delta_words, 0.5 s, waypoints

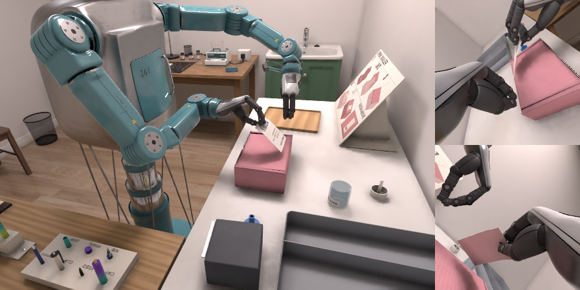R 108 377 768, 66 54 -52, 54 -82 -17, 0, tips 16 42 123, 20 54 124, 4 52 124. L 214 401 867, 0 100 -9, 9 9 99, 0, tips 15 -43 124, 22 -53 125, 4 -50 125. Base. Camera 553, -3 50 86, 100 6 0

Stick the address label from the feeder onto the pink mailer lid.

R right 2 down 2 away 4 tipnear 1t500504499i500497499m500497498 L near 2 open 1t501496499i500502499m500500500 B500500500
